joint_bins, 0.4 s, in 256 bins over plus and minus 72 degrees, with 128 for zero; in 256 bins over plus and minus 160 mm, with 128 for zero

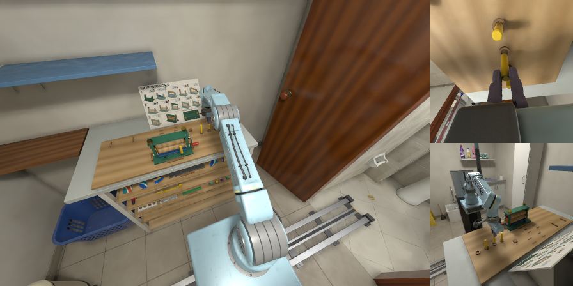R joints 7 64 3 43 -28 87 -121, 757 -78 957, -1 0 -100, 100 1 -1, 13. Torso joints 555. Base. Camera 15 156 1544, 65 -25 -72, -35 -94 0

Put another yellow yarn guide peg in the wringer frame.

123 117 131 132 122 137 109 0 128 128 128 128
